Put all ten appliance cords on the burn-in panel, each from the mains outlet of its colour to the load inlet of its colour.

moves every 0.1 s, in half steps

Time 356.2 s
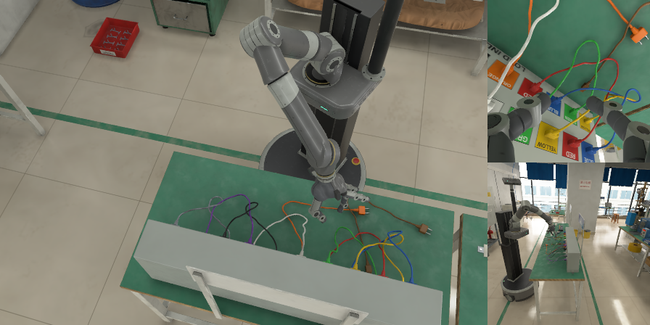C561 R562863400519593468587499549047t500464676i530623659m500534678r470625657e502747491

R603500509498482499500
R603500509498482499500
R605502510500482500500
R603502509501482498500
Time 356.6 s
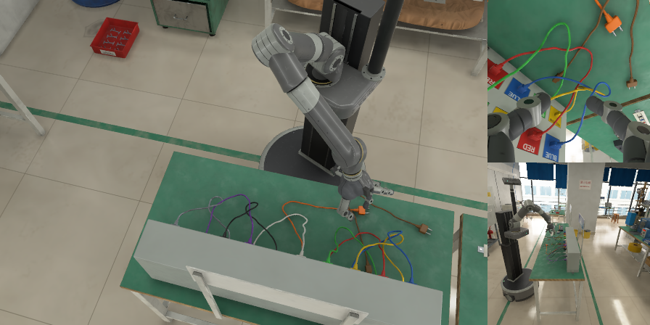C561 R585864402523593471579500561047t500464676i530623659m500534678r470625657e511746482

R603500509501480498500
R603500509500480500500
R605500510498482499500
R605502510499482497500e544518453
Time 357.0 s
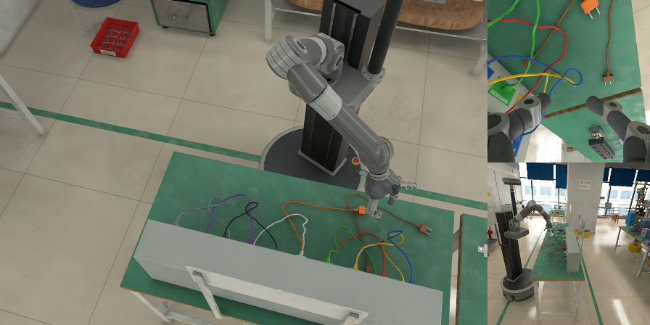C561 R608864404527593475570499572047t500464676i530623659m500534678r470625657e522748472

R603500509500482500500e544524453
R603500509500482500500e552522455
R605502510498482499500
R602506511499482497500
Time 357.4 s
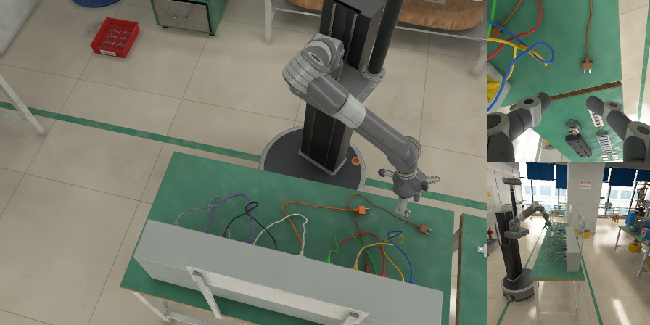C561 R632864407530593478559500581047t500464676i530623659m500534678r470625657e534753462

R592526509501482498500
R580550506500482500500
R555574504498482499500
R527592503499482497500
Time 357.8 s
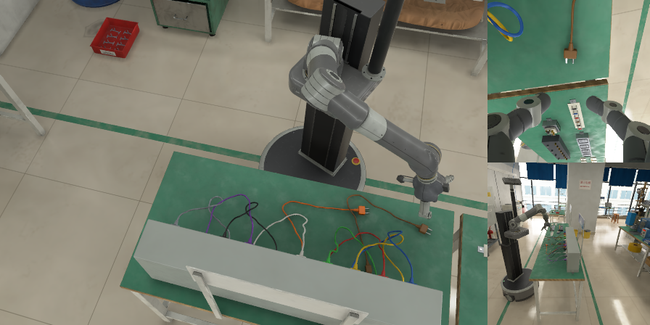C561 R649875408533593483547499588047t500464676i530623659m500534678r470625657e546762452

R504602500499482497500e507572462
R497604497498482499500e504574465
R498600499498482499500
R497592501500484500500
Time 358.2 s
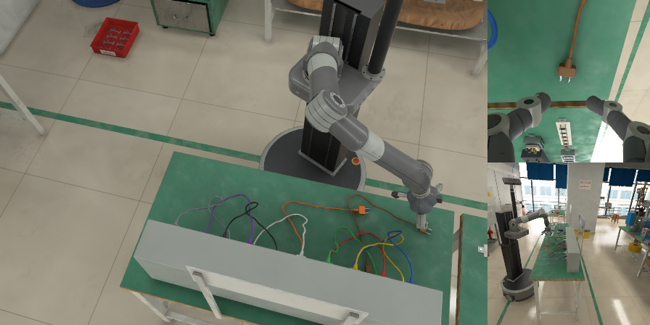C561 R650898408535593488534499594047t500464676i530623659m500534678r470625657e549778444

R496574500500488500500
R498554499499494497500
R499528502
R499508502500500500500
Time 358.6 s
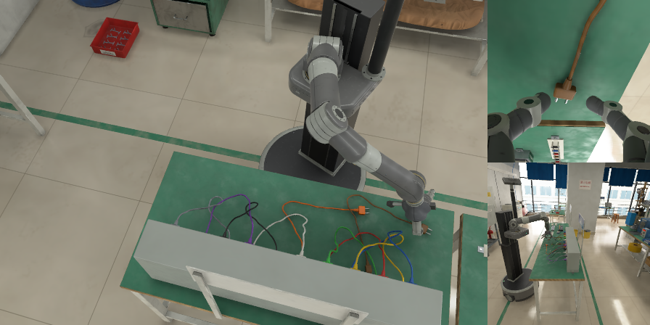C561 R650910408537592490529499596047t500464676i530623659m500534678r470625657e550787441

hold
hold
R505508493
R510520491500498500500
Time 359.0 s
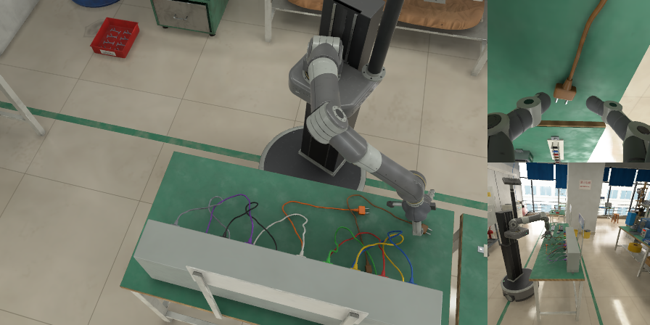C561 R650911408536593490529499596047t500464676i530623659m500534678r470625657e551787441

R512526492
R511526494
R506524496
R501520498
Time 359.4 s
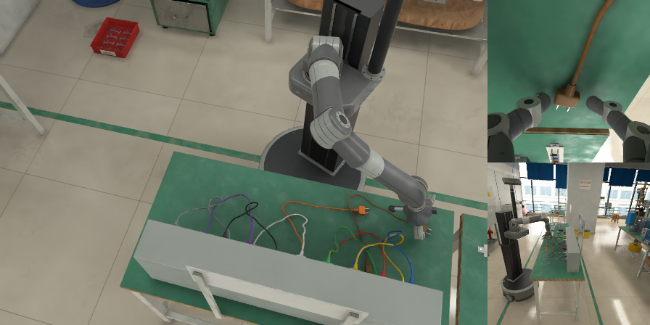C561 R653917406536593491528499596047t500464676i530623659m500534678r470625657e553793440

R500510500
hold
R502502501
R502502501500498500500
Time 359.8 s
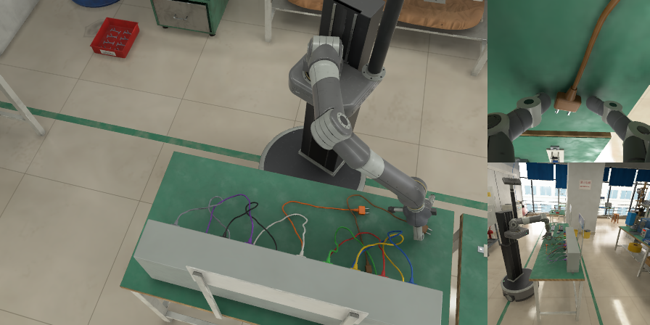C561 R653918406536593490528499596047t500464676i530623659m500534678r470625657e554793439

hold
R500500500500500500500
hold
hold
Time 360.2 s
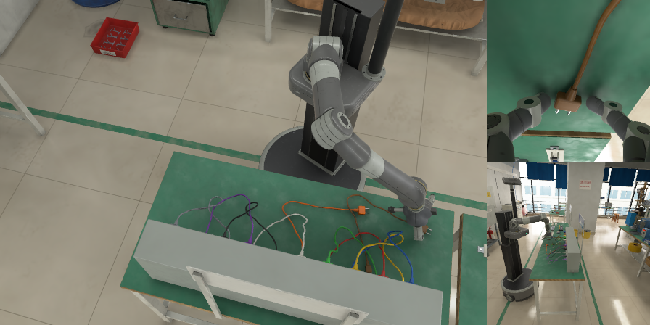C561 R653918406536593490527500596047t500464676i530623659m500534678r470625657e554793439

R501500503
Rt500504500i500502498m500496500
Rt500505500
Rt500505500m500495500
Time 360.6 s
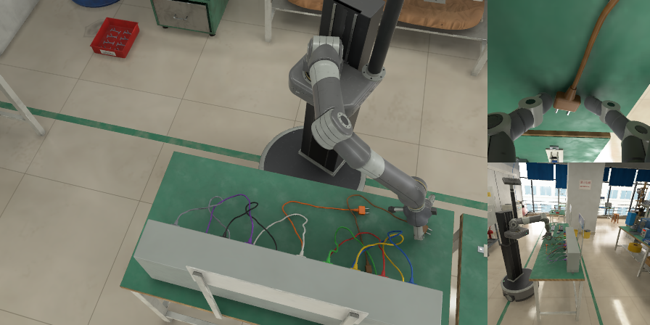C561 R653918407536593490527500596041t500467676i530622659m500531678r470625657e554793439

Rt500505500m500496500
Rt500505500m500496500
Rt500505500m500496500
Rt500501500m500499500
Rt500514495i500501499m500478492r500498502
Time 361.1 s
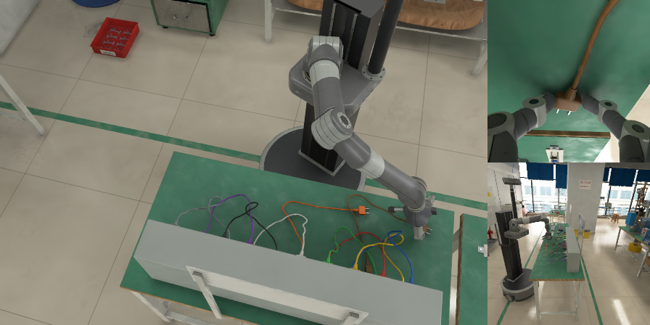C561 R653918407536593490527500596035t500470676i530622659m500528678r470625657e554793439

Rt500527489i500497502m500459480r500494505
Rt500532485i500493505m500454475r500491508
R500498500t500526489i500491507m500462482r500492506
R499484502500502500500t500520493i500492505m500470488r500492506
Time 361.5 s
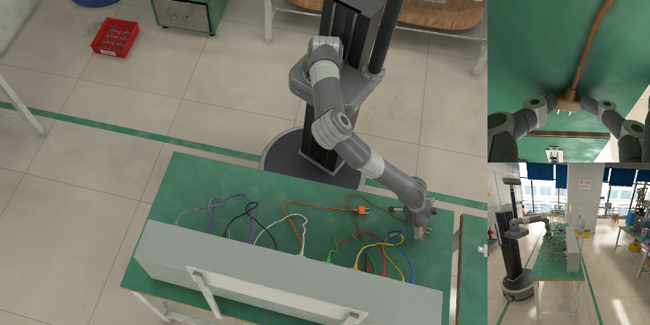C561 R653918407536593490527499596030t500472675i530611668m500525677r470616664e554793439

R495468507500508500500t500515495m500476491r500492506e491472507
R484464523500518500500r500492505e493452512
R471468538500530500500r500492505e491444516
R465476542500536500500t500519493m500471488e479456515
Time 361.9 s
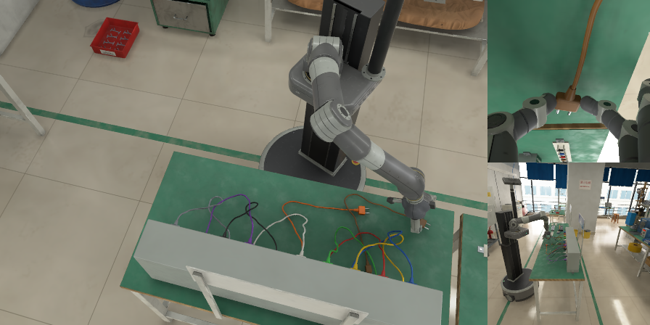C561 R650911411535593485540500592031t500472675i530602674m500526677r470606671e552783442

R465482542500538500500t500523491i500506496m500465484r500494503e474476511
R463484541500540500500t500527489m500460481e476480510
R452486542501544503500t500530487m500456477r500495502e480478511
R439486546501544503500t500534484m500451472r500495502e470478514
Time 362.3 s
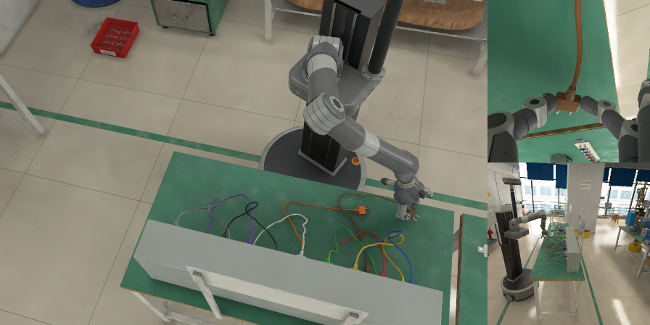C561 R640907420528593475566500575030t500472675i530602674m500525677r470600674e547778444

R422488545500540500500t500535483m500450470r500495502
R410490544500534500500
R406492543500530500500
R405494540500528500500
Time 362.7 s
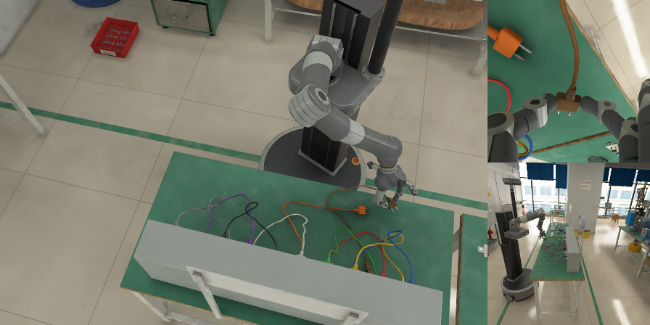C561 R621905430521592468584500554030t500473674i530602674m500525677r470596676e534773449

R405496536502528501500
R402498530501528503500e436492529
R400498521501528503500e431492534
R398498509500528500500e433486541
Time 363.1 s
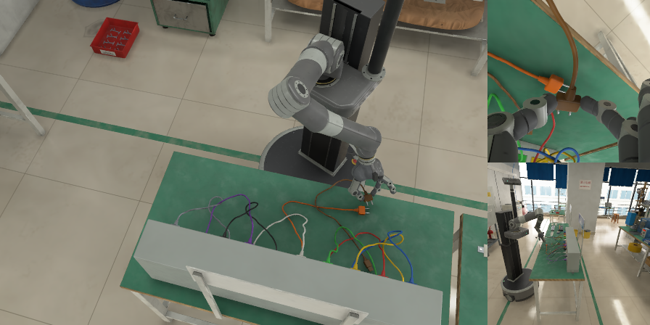C561 R599904436513593465594500535030t500473674i530602674m500525677r470595676e519771456

R399498496500526500500t500533485m500450472r500499501e437484547
R399498488501526503500t500528488i500504498m500457478r500496502
R399498483501526503500t500523491i500501499m500464483r500492503
R398498485500524500500t500518494m500471488
